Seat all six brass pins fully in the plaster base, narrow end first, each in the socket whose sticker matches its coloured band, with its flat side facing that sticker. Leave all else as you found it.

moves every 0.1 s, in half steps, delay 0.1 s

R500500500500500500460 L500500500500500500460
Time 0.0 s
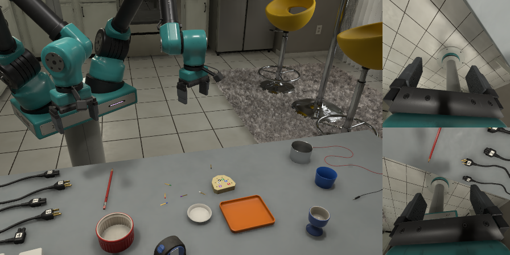C533 R421622441500600500427500431094 L506630503500600499427500431094

R507498495501498498460 L501504489498500499460
R516498488503494495460 L502508471497498496460
R530496478506488490460 L504514443497496494460
R542494470510480483460 L507518413493496492460
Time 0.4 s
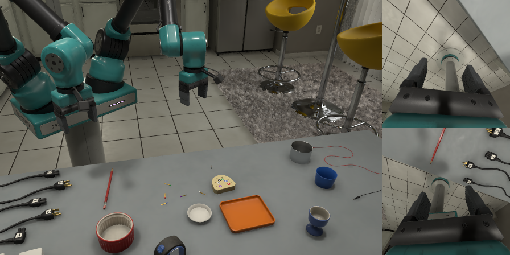C533 R423621439503600502430503429071 L506631498502600498428500431071

R548494467512476479460 L508526395491494488460
R545494468511476476460 L507526392488492484460
R544494470512474475464 L508528390486492483464
R541492472512472475500 L509528388486492483500
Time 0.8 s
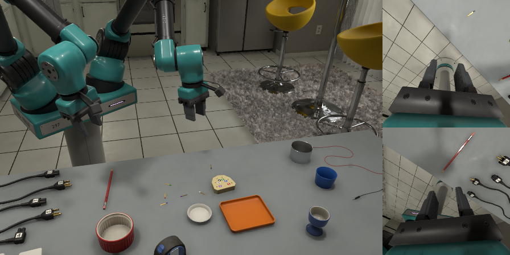C533 R434620432518598512445520419035 L508636476512599491432502427035

R541494472514472476500 L509530388485492482500
R541492472515472474500 L509530388485490482500
R538492473515472474500 L507530392485490482500
R541492472513470473500 L508532390483490481500
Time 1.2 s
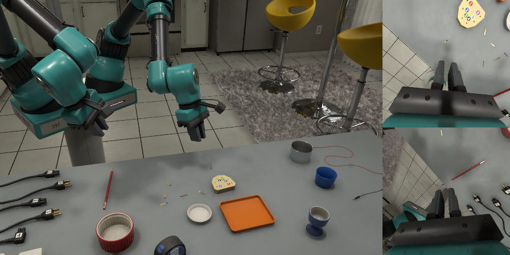C533 R442619426532591527469537412012 L509643451525595483437502422012

R544492470514470471500 L509534393483492481500
R546492466516470472500 L508536395484492480500
R545492463515470474500 L508542399484490480500
R547492464511474476500 L508546408484490480500
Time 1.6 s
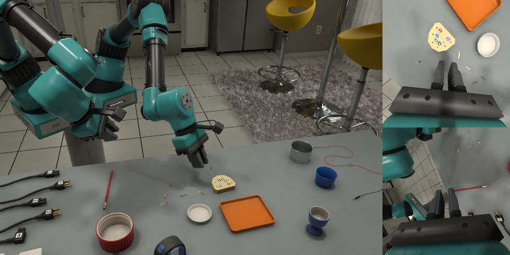C533 R452617419542579544498550413012 L511650428539588475443502418012

R540492469508480482500 L505544429486492483500
R528496479507488488500 L503536461
R516498488504494493500 L504522484
R505500496501498498500 L503510495498500499500
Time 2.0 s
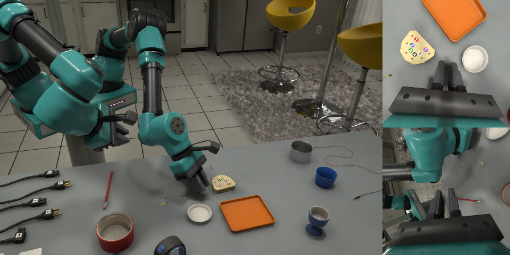C533 R460616413544571554516554417012 L512659416548583471447501415012

hold
R500500500
hold
hold
L503500499
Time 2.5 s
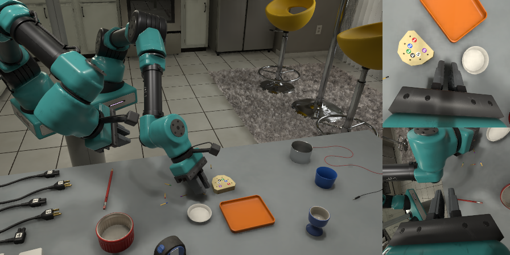C533 R460616413544571555516554417012 L512660415548582470447500415012

L511504501
L518506505498498499500
L515506506
L510506503
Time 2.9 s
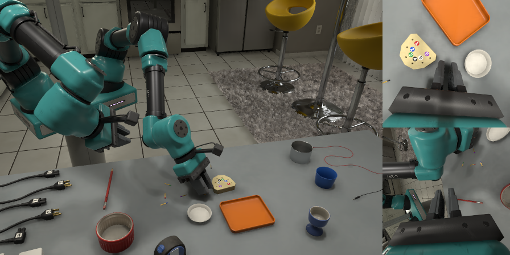C533 R460616413544571555516554417012 L515660416549582470448500415012

L506508501
L502510501
L500510500
L500510500
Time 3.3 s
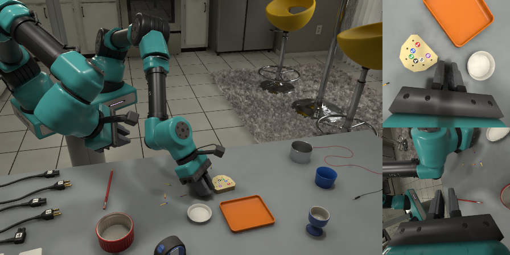C533 R460616413544571555516554417012 L515662416549582470448500415012

L500508500
L500506500
L500506500502500501488
hold
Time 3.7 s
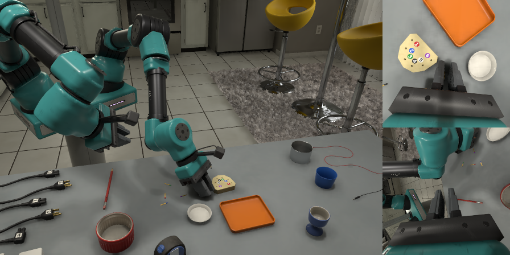C533 R460616413544571555516554417012 L516663416549582470448500415012

L499506502500500500500
hold
hold
L502506501
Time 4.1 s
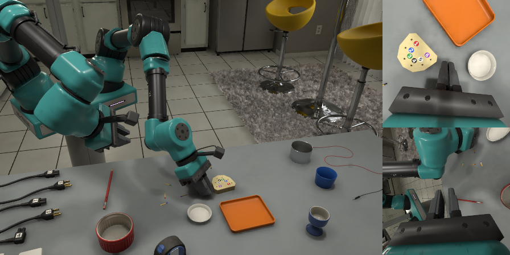C533 R460616413544571555516554417012 L515663416549582470448499415001

hold
hold
L500500500
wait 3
L500500500500500500511
hold
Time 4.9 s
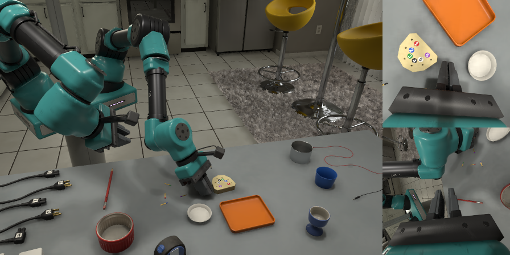C533 R460616413544571555516554417012 L515663416549582470448500415001

hold
hold
hold
L500496500
L502490501
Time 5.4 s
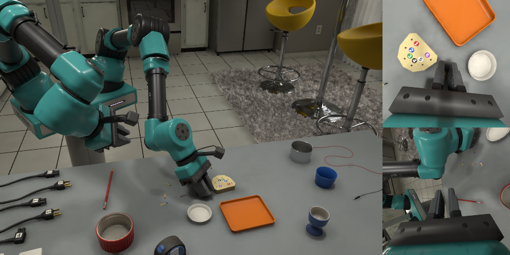C533 R460616413544571555516554417012 L515663416549582470448500415012

L502488501
L500488500
hold
hold
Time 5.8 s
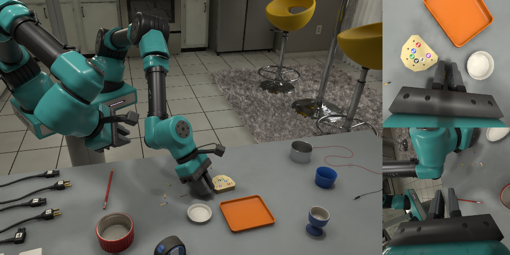C533 R460616413544571555516554417012 L515661416549582470448500415012

hold
L500506500
L500514500
L500514500
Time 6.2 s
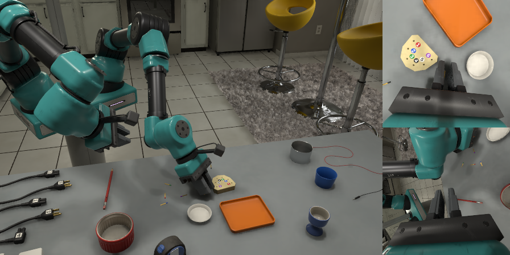C533 R460616413544571555516554417012 L515662416549582470448500415012

L500510500
L500506500
L500506500502500501500
L500506500502500501488
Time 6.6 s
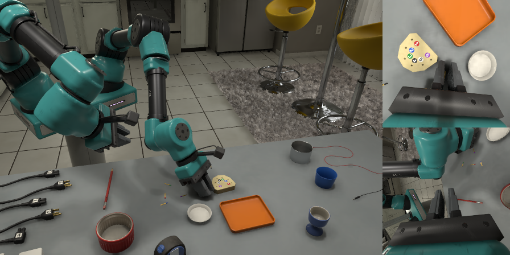C533 R460616413544571555516554417012 L515663416549582470448500415012

hold
hold
hold
hold
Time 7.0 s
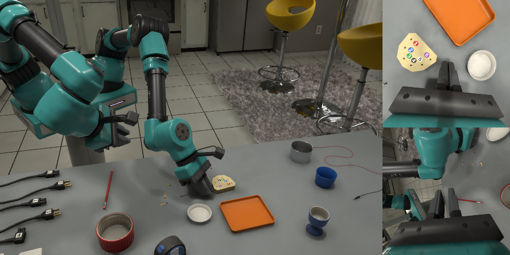C533 R460616413544571555516554417012 L515663416548582470448500415001

hold
L500500500
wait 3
L500500500500500500511
hold
